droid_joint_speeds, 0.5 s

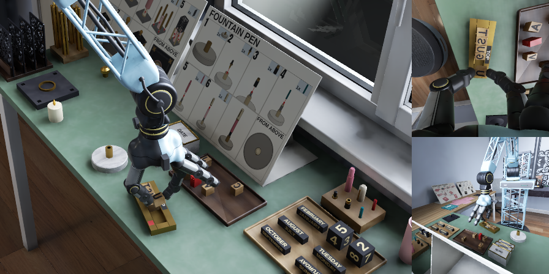R joints -8 42 -13 109 17 28 -4, 694 -28 77, 3 -1 -100, 98 -22 4, 21, tips 0 -23 177, 30 125 156, 0 22 179, -30 125 156. Torso joints 497. Camera 65 -954 1113, 50 61 -62, 79 -61 4

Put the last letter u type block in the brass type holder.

[0.01, 0.02, 0.01, 0.01, 0.02, -0.04, 0.00, 0.96, 0.000, 0.000, 0.000, 0.000, 0.000, 0.000, 0.000, 0.000, 0.000, 0.000, 0.000, 0.000, 0.000]
